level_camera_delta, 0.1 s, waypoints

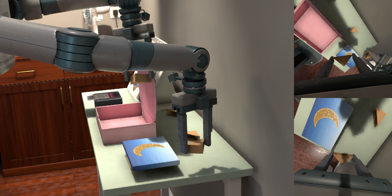R 117 502 1181, 0 100 0, 84 0 54, 76. L -43 332 1379, 8 98 -17, 91 -15 -39, 76. Base. Camera 580, -2 28 96, 100 5 0

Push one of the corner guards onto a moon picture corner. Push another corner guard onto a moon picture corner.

R492498486500490500490 L471527489504541490491 B500500500
